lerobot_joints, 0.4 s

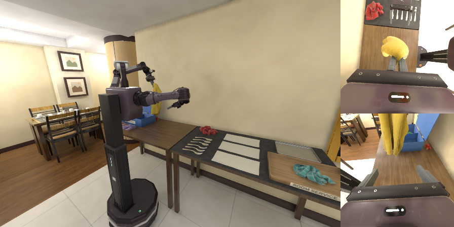R joints 110 67 -117 97 -33 55 56, 510 -177 342, -1 88 -47, 100 1 0, 110. L joints 144 26 -117 75 -70 66 63, 517 69 576, 0 -50 -87, -100 -1 0, 6. Torso joints 801. Base. Camera -664 -966 656, 80 55 -26, 56 -83 -3
{"right_j1.pos": 109.6, "right_j2.pos": 67.3, "right_j3.pos": -117.0, "right_j4.pos": 97.4, "right_j5.pos": -32.6, "right_j6.pos": 55.3, "right_j7.pos": 56.1, "right_grip.pos": 100, "left_j1.pos": 144.2, "left_j2.pos": 25.7, "left_j3.pos": -117.3, "left_j4.pos": 75.4, "left_j5.pos": -70.5, "left_j6.pos": 65.5, "left_j7.pos": 62.6, "left_grip.pos": 6, "t1.pos": 801.4, "forward.pos": 0.0, "left.pos": 0.0, "turn_left.pos": 0.0}

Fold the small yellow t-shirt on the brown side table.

{"right_j1.pos": 109.5, "right_j2.pos": 67.4, "right_j3.pos": -116.9, "right_j4.pos": 97.6, "right_j5.pos": -32.5, "right_j6.pos": 55.4, "right_j7.pos": 56.1, "right_grip.pos": 100, "left_j1.pos": 144.1, "left_j2.pos": 25.7, "left_j3.pos": -117.2, "left_j4.pos": 75.4, "left_j5.pos": -70.5, "left_j6.pos": 65.4, "left_j7.pos": 62.7, "left_grip.pos": 6, "t1.pos": 801.4, "forward.pos": -0.1, "left.pos": 0.0, "turn_left.pos": 0.0}
